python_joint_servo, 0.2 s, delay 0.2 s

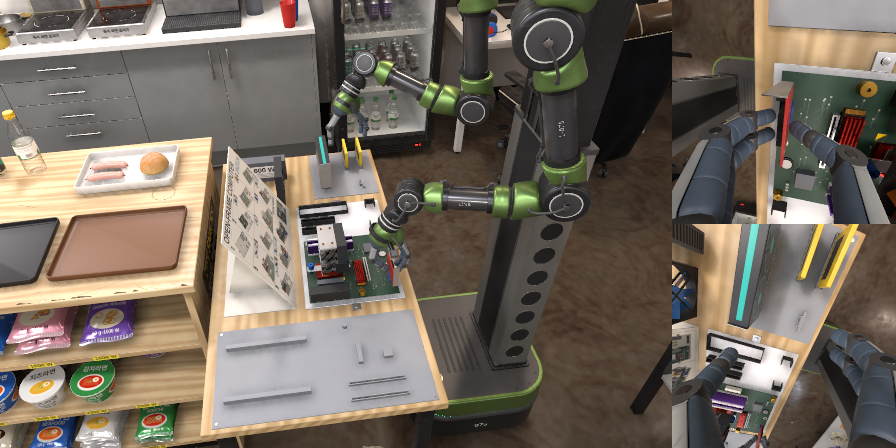R joints 27 -15 125 30 -83 133, 389 -317 194, 0 0 -100, -91 -40 0, 102, tips 0 -60 145, 12 59 146, -12 59 146. L joints -19 -24 111 -12 -57 -158, 332 151 62, -14 1 -99, 99 0 -14, 15, tips 0 15 144, 12 -17 146, -12 -17 146. Torso joints 767. Base. Camera 549 1114 1068, -6 -75 -65, -99 11 -4
right.servo_j([0.474, -0.265, 2.188, 0.529, -1.451, 2.315])
right.gripper.move(0.102)
right.move_thumb(0.000, -0.060, 0.145)
right.move_index(0.012, 0.059, 0.146)
right.move_middle(-0.012, 0.059, 0.146)
left.servo_j([-0.328, -0.411, 1.935, -0.213, -1.003, -2.752])
left.gripper.move(0.015)
left.move_thumb(0.000, 0.015, 0.144)
left.move_index(0.012, -0.017, 0.146)
left.move_middle(-0.012, -0.017, 0.146)
torso.move(0.767)
base.move(0.000, 0.000, 0.000)

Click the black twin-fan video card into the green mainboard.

right.servo_j([0.475, -0.265, 2.187, 0.530, -1.450, 2.314])
right.gripper.move(0.103)
right.move_thumb(0.000, -0.061, 0.145)
left.servo_j([-0.325, -0.423, 2.060, -0.198, -1.112, -2.782])
left.gripper.move(0.022)
left.move_thumb(0.000, 0.020, 0.145)
left.move_index(0.012, -0.019, 0.146)
left.move_middle(-0.012, -0.019, 0.146)
